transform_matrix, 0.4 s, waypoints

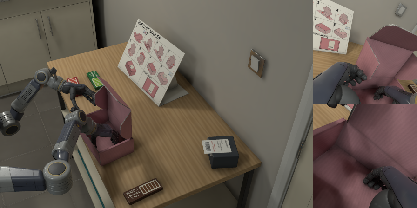R 611 -20 838, -2 0 -100, 100 9 -2, 70, tips 15 4 124, 21 89 125, 4 89 125, -13 90 122, -28 92 108. L 590 112 970, 9 -86 -50, -100 -10 -1, 70, tips 15 -4 125, 21 -88 126, 4 -89 125, -13 -90 122, -28 -92 108. Base. Camera 299 -1198 2092, 33 68 -65, 90 -44 0
right matrix: -0.093 0.995 -0.022 0.611 0.996 0.093 -0.001 -0.020 0.001 -0.022 -1.000 0.838; gripper: 0.070; thumb: 0.015 0.004 0.124; index: 0.021 0.089 0.125; middle: 0.004 0.089 0.125; ring: -0.013 0.090 0.122; little: -0.028 0.092 0.108
left matrix: 0.040 -0.995 0.090 0.590 -0.497 -0.098 -0.862 0.112 0.867 -0.010 -0.499 0.970; gripper: 0.070; thumb: 0.015 -0.004 0.125; index: 0.021 -0.088 0.126; middle: 0.004 -0.089 0.125; ring: -0.013 -0.090 0.122; little: -0.028 -0.092 0.108
base: 0.000 0.000 0.000

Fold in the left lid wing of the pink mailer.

right matrix: -0.094 0.994 -0.062 0.610 0.996 0.094 -0.006 -0.021 0.000 -0.062 -0.998 0.832; gripper: 0.075; index: 0.021 0.092 0.125; middle: 0.005 0.098 0.128; ring: -0.013 0.089 0.122
left matrix: -0.062 -0.997 0.050 0.580 -0.578 -0.005 -0.816 0.176 0.814 -0.080 -0.576 0.999; gripper: 0.071; index: 0.021 -0.089 0.126; middle: 0.004 -0.090 0.125; little: -0.028 -0.092 0.109
